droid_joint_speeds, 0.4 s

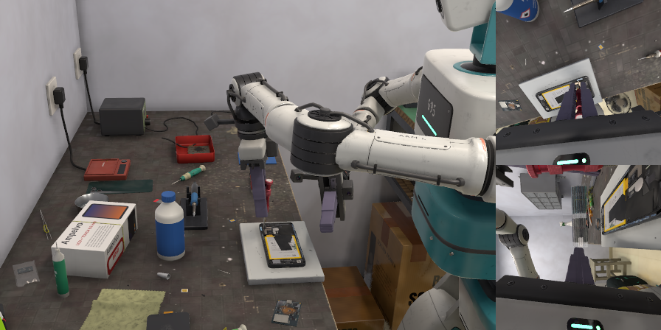R joints 32 65 -75 126 -6 21 -29, 313 -11 86, 16 99 -5, -17 -3 -99, 0. L joints 93 -8 -92 63 100 -92 -114, 441 -95 72, -12 2 -99, -8 -100 -1, 11. Torso joints 274. Base. Camera 432 973 646, 3 -91 -41, -100 -4 1

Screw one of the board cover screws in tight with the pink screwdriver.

[0.00, 0.00, 0.00, -0.01, 0.00, 0.00, 0.00, 1.00, 0.03, -0.14, -0.05, -0.05, -0.11, -0.09, -2.00, 1.00, 0.002, 0.000, 0.000, 0.000]
